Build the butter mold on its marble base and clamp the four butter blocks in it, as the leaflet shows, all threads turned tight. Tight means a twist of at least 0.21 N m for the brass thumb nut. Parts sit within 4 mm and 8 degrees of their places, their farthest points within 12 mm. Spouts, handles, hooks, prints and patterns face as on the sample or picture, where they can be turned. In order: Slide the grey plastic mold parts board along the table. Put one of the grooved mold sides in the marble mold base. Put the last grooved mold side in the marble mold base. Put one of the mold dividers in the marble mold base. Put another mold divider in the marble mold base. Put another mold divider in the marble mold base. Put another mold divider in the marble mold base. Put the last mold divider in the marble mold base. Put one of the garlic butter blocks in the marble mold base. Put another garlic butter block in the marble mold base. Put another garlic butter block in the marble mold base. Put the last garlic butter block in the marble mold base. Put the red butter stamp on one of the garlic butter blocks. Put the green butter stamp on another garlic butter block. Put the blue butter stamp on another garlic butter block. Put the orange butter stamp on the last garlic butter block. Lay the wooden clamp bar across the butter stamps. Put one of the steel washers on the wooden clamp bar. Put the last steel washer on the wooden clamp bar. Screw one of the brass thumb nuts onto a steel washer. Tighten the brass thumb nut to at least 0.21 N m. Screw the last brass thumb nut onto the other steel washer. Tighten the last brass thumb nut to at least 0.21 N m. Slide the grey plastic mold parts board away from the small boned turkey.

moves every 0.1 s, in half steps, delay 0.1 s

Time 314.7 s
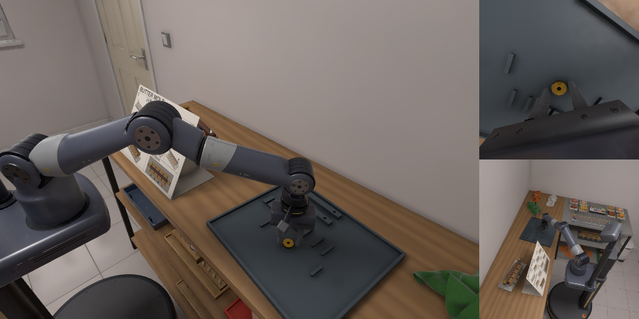C535 R534660368500600500401500516038e455575377

R498506499
hold
hold
hold
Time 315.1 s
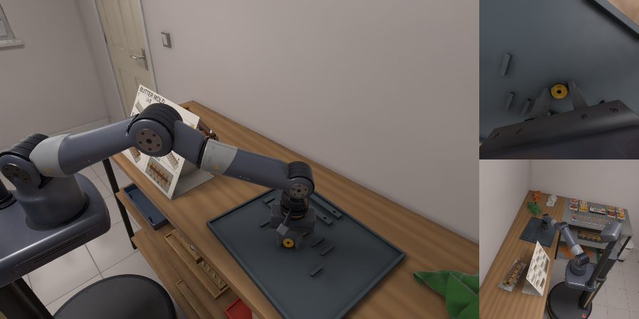C535 R534663368500600500401500516038e455576377

R497498501500500500481
hold
hold
hold
hold
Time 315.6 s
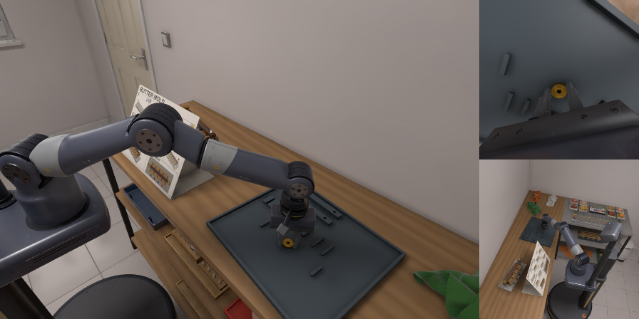C535 R534663368500600500401500516028e455576377

hold
R497488503
R494472511
R482458534500494500500
R466452564500484500500
R454452588500468500500
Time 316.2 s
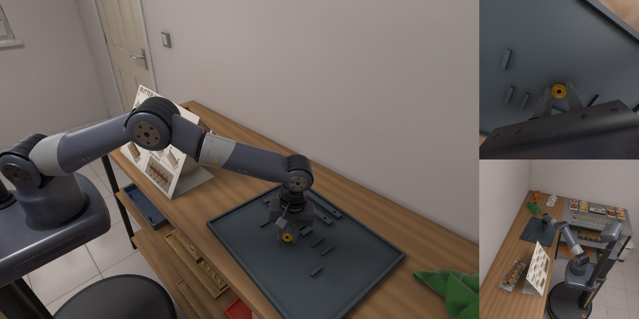C535 R533658372500600500401500514028e454571379

R447456602500452500500
R442462609500442500500
R438464616500436500500
R438468614500436500500
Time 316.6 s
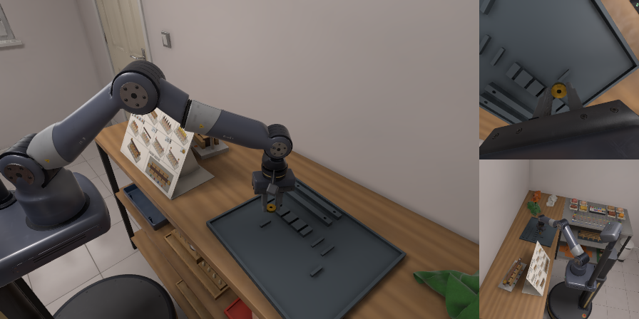C535 R522649393500600500402500481028e445554390

R438470614500436500500
R442472611500436500500
R441472613502436501500
R438472614501436503500
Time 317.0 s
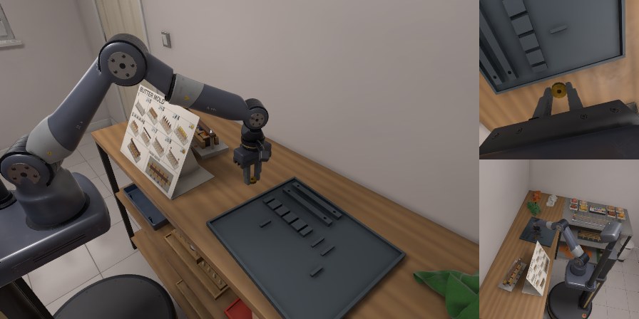C535 R509642418501600499423500437028e436544402

R441474613500438500500
R441476613500438500500
R438474614500436500500
R438476614502434501500
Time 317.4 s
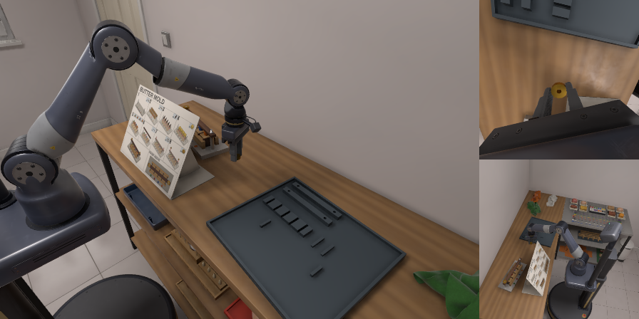C535 R496637443501600499461499408028e428539413

R441478613502436501500
R441480613500440500500
R440482615500442500500
R446488604502454501500
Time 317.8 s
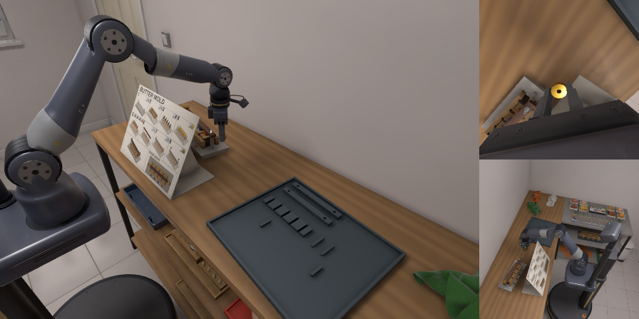C535 R483632469501600499509499400028e420538425

R452494592502470501500
R465504566502486501500
R479512537502494501500
R492514512
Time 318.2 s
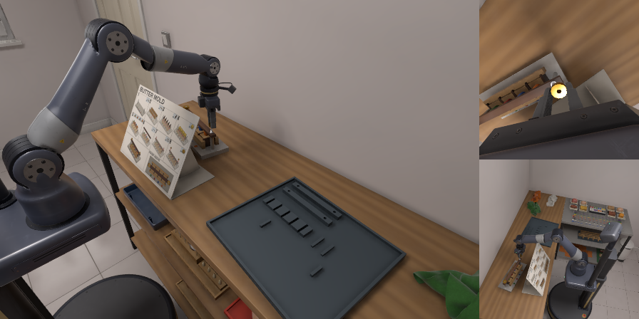C535 R472632489501600499534499406028e416541434

R497506503
hold
hold
hold
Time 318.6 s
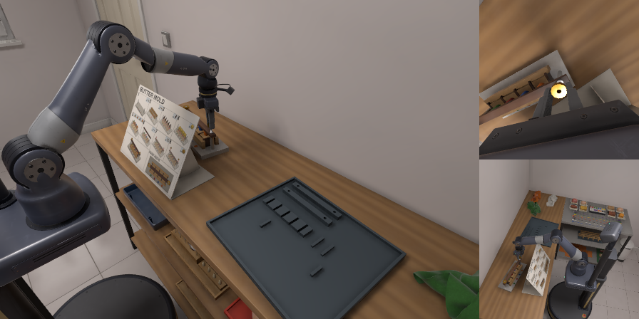C535 R471634491500600500534500406028e416543436

hold
hold
R502498494
hold
R499498496
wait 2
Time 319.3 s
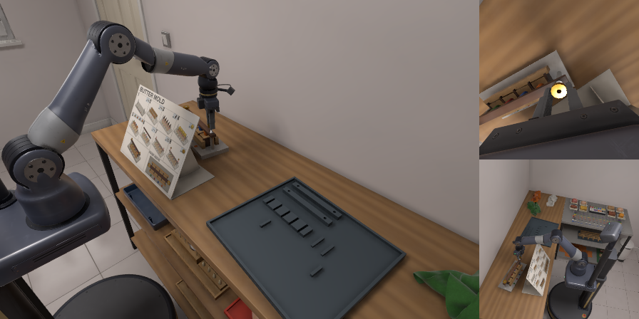C535 R472634491500600500534500406028e417543435

hold
R499500497
R499504497
R499506497
R499506497
R499508497
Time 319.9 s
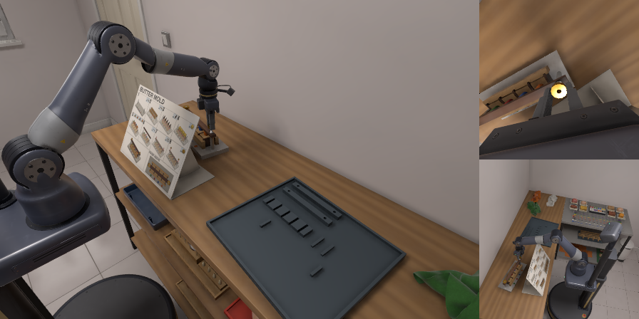C535 R472635491500600500534500406028e417543436

R499508497
R499508497
R499508497
R499508497
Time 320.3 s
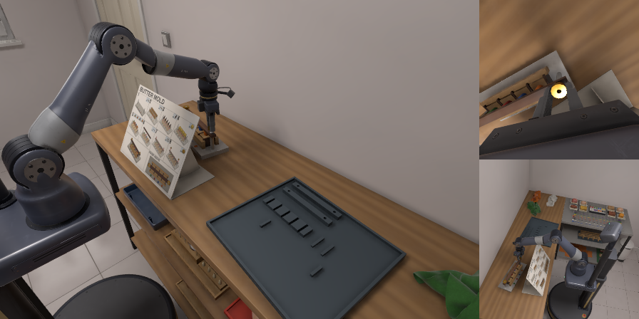C535 R472637491500600500534500406028e417544436

R499506497
hold
hold
R499502497500548500500
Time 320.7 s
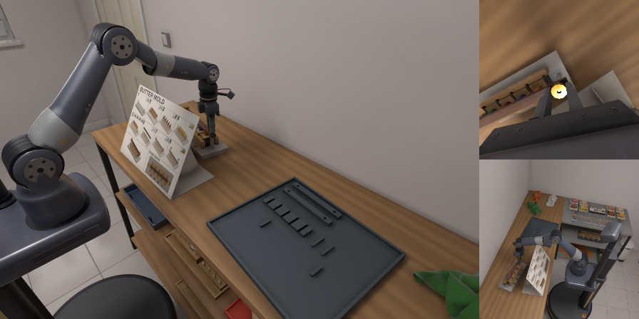C535 R472638491501600500534500406028e418544436

R499500497500596500500
R499498497500614500500
R499498497500614500500
R499498496500616500490
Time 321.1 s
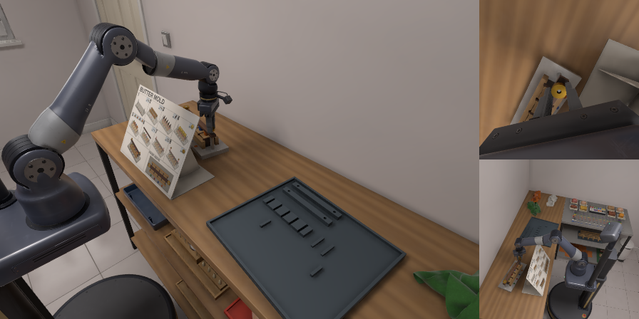C535 R472638491501600500459500409027e417544436

R499498496500616500500
R499498496499616502500
R499498496499616502500
R499498496500614500500
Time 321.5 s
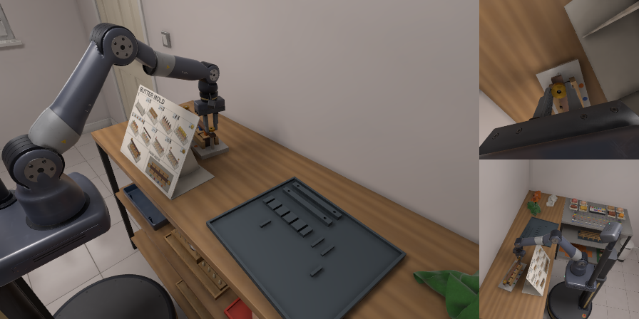C535 R472638491500600500407500463027e418544436

R499498496500616500500
R499498496499616502500
R497498495500616500500
R497498495500616500500
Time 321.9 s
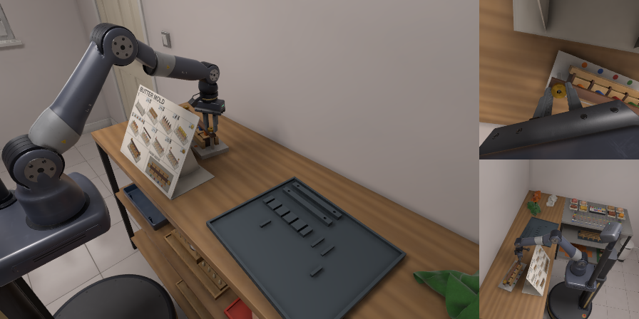C535 R472638491500600500411500546027e418544436

R497498497501616503500
R497498497502614501500
R497498497502614501500
R497498497501616503500
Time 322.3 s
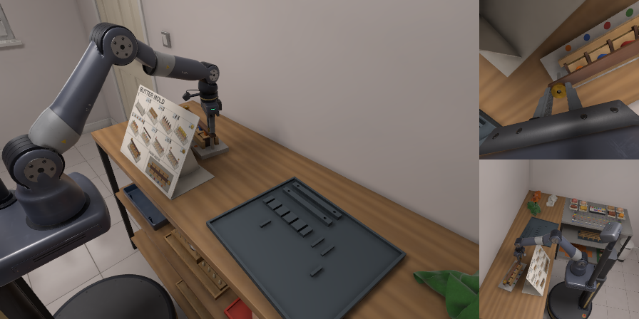C535 R472638491501600500478500597027e417544436

R497498497501616503500
R497498497502616501500
R497498497500616500500
R499498497500616500500
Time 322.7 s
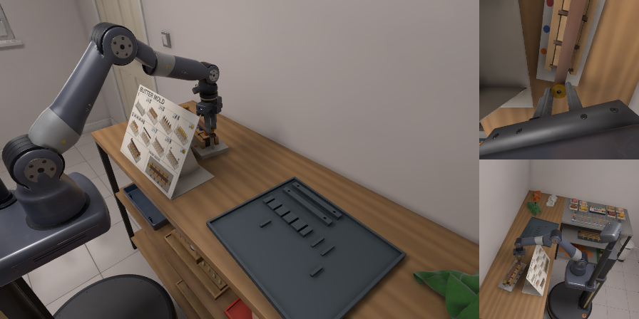C535 R472638491500600500559500580027e417544436

R499498497502616501500
R499498497502616501500
R499498497500614500500
R499498497500616500500
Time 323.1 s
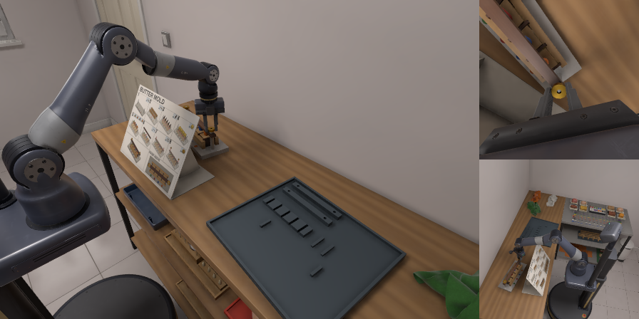C535 R472638491501600500600499506027e417544436

R499498497500606500500
R499498497500568500500
R499498497500526500500
hold
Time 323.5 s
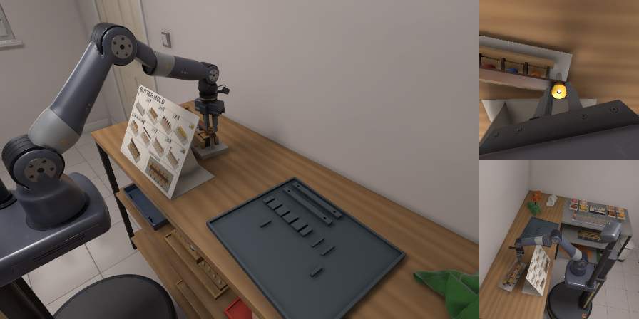C535 R472638491501600500585499447027e417544436

hold
R499498497500450500510
R499498497500400500500
R499498497500382500500
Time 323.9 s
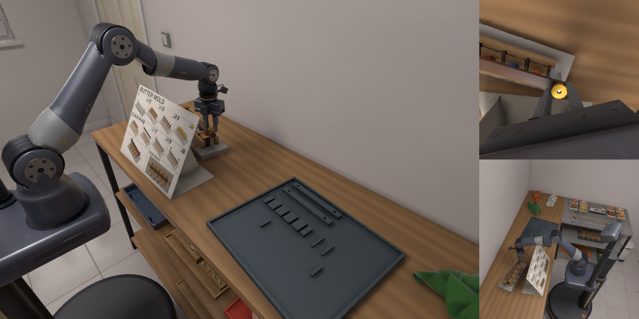C535 R471638491501600500598499481037e417544436

R499498497500382500500
R499498497500380500500
R499498497500380500500
R499498497500382500500
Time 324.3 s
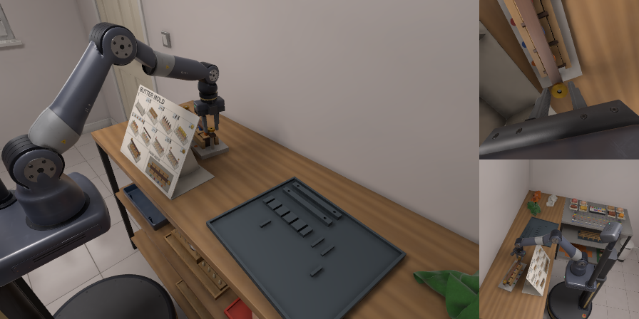C535 R471638491501600500583499555037e417544436

R501498498500380500500
R501498498500380500500
R499498497500382500500
R497498497500380500500
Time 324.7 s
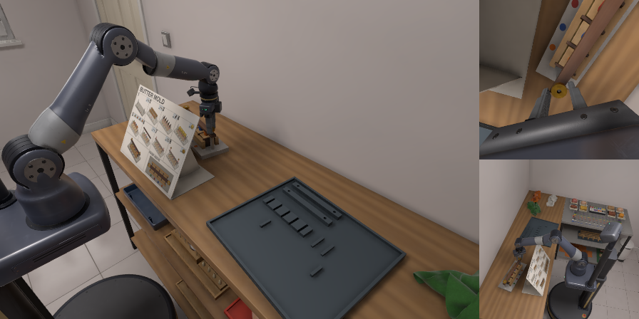C535 R472638491500600500509500600037e418544436

R499498497500380500500
R499498497500382500500
R499498497500382500500
R499498497500380500500
